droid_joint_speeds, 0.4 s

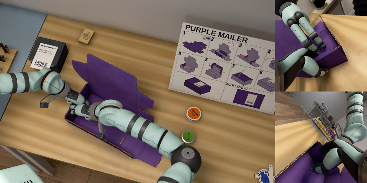R joints 75 36 -74 96 90 -42 -3, 471 67 76, 10 17 -98, 9 98 18, 50, tips 12 8 104, 18 71 105, 4 70 105. L joints 92 49 -106 85 -60 39 111, 517 108 27, 0 9 -100, -6 99 9, 17, tips 12 -25 104, 18 -54 105, 4 -56 105. Torso joints 230. Base. Camera 92 -256 1346, 38 11 -92, 25 -97 -1

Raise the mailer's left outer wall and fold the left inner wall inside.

[0.01, -0.03, 0.04, 0.31, -0.87, -0.28, 1.35, 0.38, 0.000, 0.000, 0.000, 0.000, 0.000, 0.000, 0.000, 0.000, 0.000, 0.00, 0.00, 0.00, 0.00, 0.00, 0.00, -0.01, 0.80, 0.000, 0.003, 0.001, 0.000, 0.000, 0.000, 0.000, 0.000, 0.000, 0.000, 0.000, 0.000, 0.000]
